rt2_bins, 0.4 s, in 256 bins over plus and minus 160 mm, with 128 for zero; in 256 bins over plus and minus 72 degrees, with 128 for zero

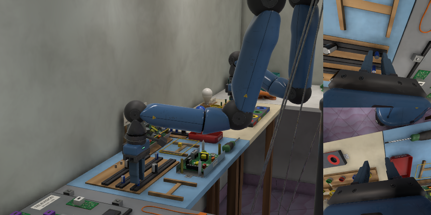R 370 -305 119, 0 0 -100, -9 100 0, 45. L 427 402 42, 0 0 -100, -7 100 0, 27. Base. Camera -392 1637 650, 49 -84 -24, -86 -50 -1

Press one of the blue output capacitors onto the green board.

0 128 128 128 128 128 128 132 128 128 127 128 128 128 255 128 128 128
